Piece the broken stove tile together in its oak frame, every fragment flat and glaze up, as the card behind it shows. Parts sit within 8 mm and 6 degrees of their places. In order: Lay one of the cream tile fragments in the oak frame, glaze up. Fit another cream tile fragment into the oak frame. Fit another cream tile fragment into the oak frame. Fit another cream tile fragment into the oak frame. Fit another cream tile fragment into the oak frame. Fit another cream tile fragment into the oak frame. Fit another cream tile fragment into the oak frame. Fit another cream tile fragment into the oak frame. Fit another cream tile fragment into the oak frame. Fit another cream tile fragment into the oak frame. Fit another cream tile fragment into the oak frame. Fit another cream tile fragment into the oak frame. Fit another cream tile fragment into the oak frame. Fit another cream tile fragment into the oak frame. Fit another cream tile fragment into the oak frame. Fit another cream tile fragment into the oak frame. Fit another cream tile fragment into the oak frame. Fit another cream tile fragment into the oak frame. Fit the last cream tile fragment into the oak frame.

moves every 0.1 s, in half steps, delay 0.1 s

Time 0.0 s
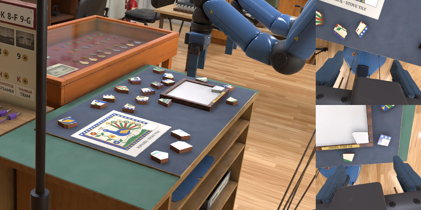C522 R586628723500600500532500595094e637587663 L541619611500600500532500595094e597586559

hold
B502499497
B506498489
B512496477
B518494467
B524492458
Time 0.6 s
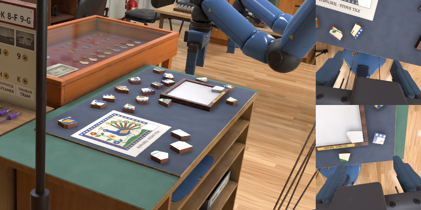C522 R591627728500600500537500593094e637587665 L540619618500600500537500593094e594586563

B528491451
B530489445
B531489443
B531489442
B530489444
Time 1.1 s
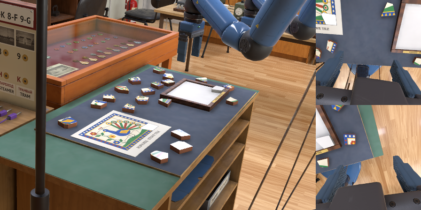C522 R609628751500600500554500584094e642587679 L537620654500600500554500584094e580586587

R502498498 L502498498 B527489448
B524491455
B520493462
B515495472
B509498483
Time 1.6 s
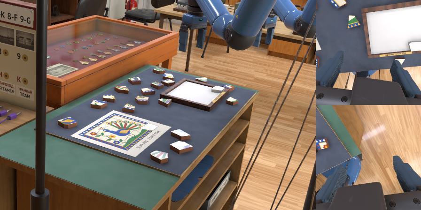C522 R629628767500600500568500573094e650587691 L542620684500600500568500573094e572585612

hold
hold
hold
hold
hold
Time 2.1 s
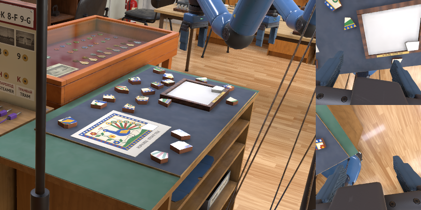C522 R632628767500600500570500572094e651587692 L543619686500600500570500572094e571586616

hold
hold
hold
hold
hold
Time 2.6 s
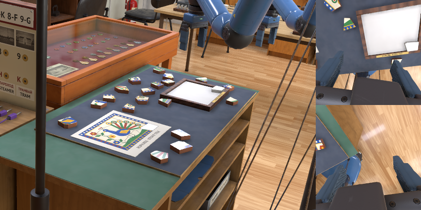C522 R632628768500600500570500572094e651587692 L543619687500600500570500572094e571586616

R500502498 L500504498
R500514500e500514500 L500514500e500514500
R500530502e500530500 L500528502e500530502
R500542502e500540500 L500540502e500540500
R500550500e500542498 L500550500e500542498
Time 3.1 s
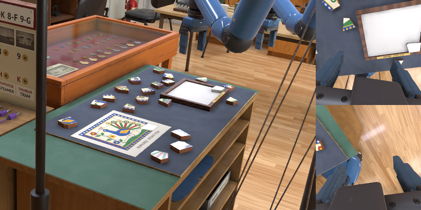C522 R632633768500600500570500572094e651590692 L543624686500600500570500572094e571589616

R500548498e500542498 L500550498e501542496
R500542498e500540500 L500542498e500542498
R500538500e500540500 L500536500e500540500
R500538500e500540500 L500538500e500540500
R500538500e500540500 L500538500e500540500
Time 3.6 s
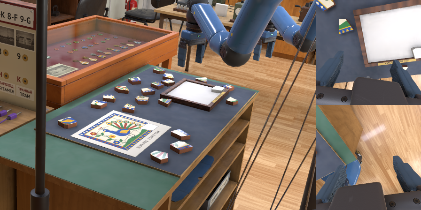C522 R632645768500600500570500572094e651601692 L543637686500600500570500572094e571600615

R500536500e500540500 L500538500e500540500
R500536500e500540500 L500538500e500540500
R500538500e500540500 L500538500e500540500
R500540500e500540500 L500538500e500540500
R500534500e500540502 L500534500e500540502
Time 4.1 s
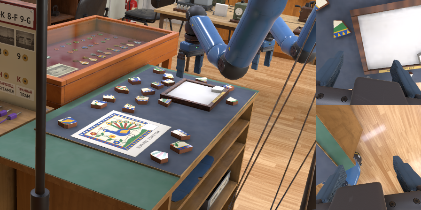C522 R632656768500600500570500572094e651612692 L542648686500600500570500572094e571611616

R500524500e500536502 L500524500e499536504
Re500520502 L500510500e500520502
hold
hold
hold
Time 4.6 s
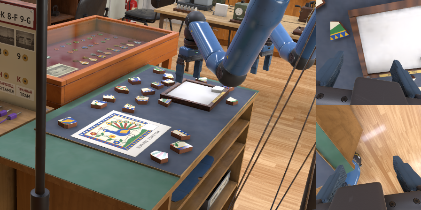C522 R631660768500600500570500572094e651619692 L542652687500600500570500572094e571618616

hold
R495504493500502500467 L495510495500500500468
R484506486500504500500 L483520488500498500500
R458506466500512500500 L457532470500496500500
R434504445500520500500 L433540455500496500500
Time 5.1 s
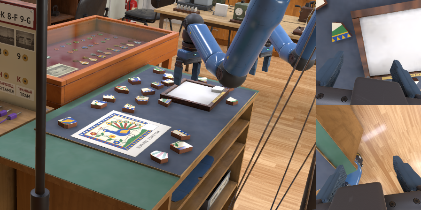C522 R629661766500600500572500570088e651620691 L540655685500600500569500572094e571618615

R415502427500524500500 L413536441500494500500
R402500417500526500500 L400524433500492500500
R398500412500528500500 L396512430500492500500
R398500414500530502500 L396504430500492502500
R398500414500530502500 L396498430500492502500
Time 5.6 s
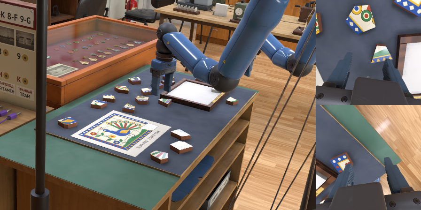C522 R604662744501600501586499550061e647623680 L514662667501600500564499577062e564620607

R398500412498530502500 L398500433500492502500
R398500412498530500500 L409510440500492502500
R396500414498528500500 L424520450500494500500
R396500414500528502500 L450534467
R396500414500530502500 L474546483500498502500
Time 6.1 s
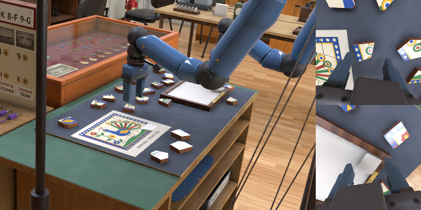C522 R576662721501600500597499525061e639622675 L490665651501600500559499581062e554618604

R398500414498530502500 L491538493
R398498414500530502500 L498520498
R396498414500530502500 L502508500
R394498414500528502500
R396498414500528502500 L500500500
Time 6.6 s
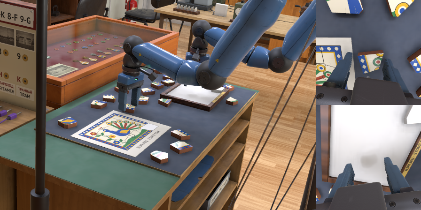C522 R548662697500600501600500496061e624618671 L488672650500600500559500581062e553618603

R398500416498528502500
R407508424498526502500
R423520438500522502500
R449536459500514502500
R472544480500508502500
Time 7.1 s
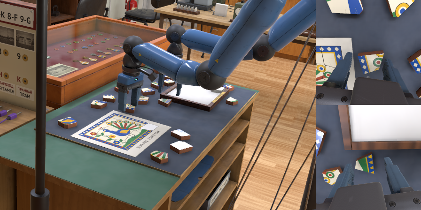C522 R524665677500600500596500473061e604607666 L488672650500600500559500581062e553618603

R489536493
R498522500
hold
R500502502500500500500
hold
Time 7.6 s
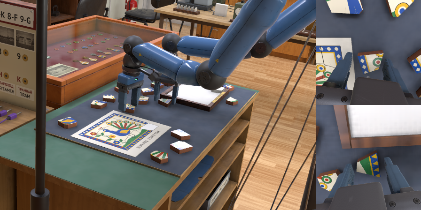C522 R522672675500600500596500471061e601604665 L488672650500600500559500581062e553618603

L500500500
R500500500500500500489
hold
R498500502500500500460
R498500502500500500460
R500500502500500500460
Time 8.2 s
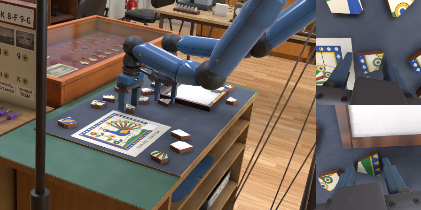C522 R521672675500600500596500471047e600603665 L488672650500600500559500581062e553618603

R500500500500500500490
R500498500500500500490
R500492500500500500490
R502482500
R508466503
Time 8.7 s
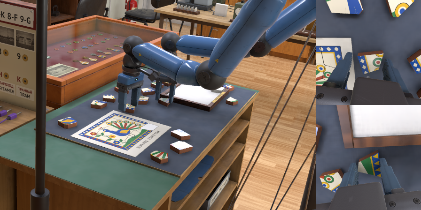C522 R521671676500600500596500471043e600603665 L488672650500600500559500581062e553618603

R517456510
R539458525500504500500
R563468540500506500500
R584484553500506500500
R597496561500506498500
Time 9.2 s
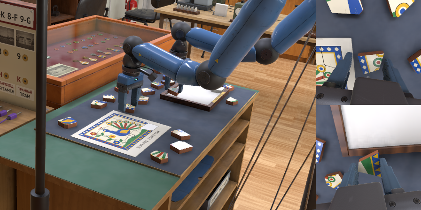C522 R532661682499600500595501468043e608610667 L488672650500600500559500581062e553618603

R603500564500508498500
R601500563500508498500
R601500563500508498500
R599502563500508498500
R590504556500506500500
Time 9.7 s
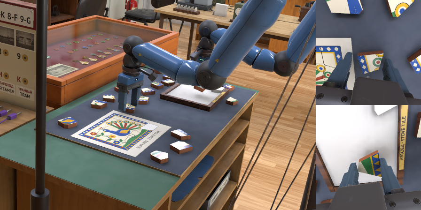C522 R559661700500600500592500462043e629620669 L488672650500600500559500581062e553618603

R575506546500506500500
R551506531
R526506515
R509504507
hold
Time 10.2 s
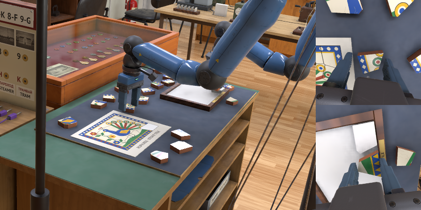C522 R574663708500600500591500459043e640624669 L488672650500600500559500581062e553618603

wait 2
R500500498 L500498500500500500489
R500504498 L500500502
R501508496 L498502502500500500460
R500510498 L498502502500500500460
R500510500 L500500500500500500490
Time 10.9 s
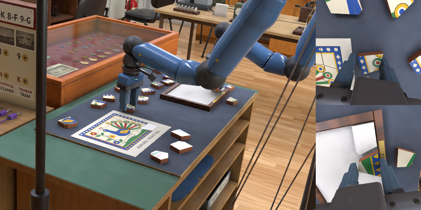C522 R574664708500600500591500459043e641624669 L488672650500600500559500581045e553617603

R500510502 L500500500500500500490
R502510502 L500500500500500500490
R502510502
R500510500
R500510500
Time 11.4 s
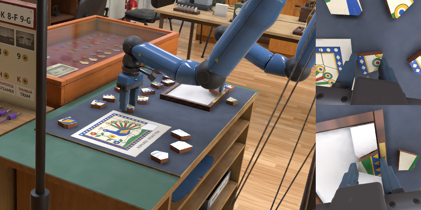C522 R574667709500600500591500459043e641624669 L488672650500600500559500581045e553617603

R502508500
R502504500
hold
R500500500
hold
hold
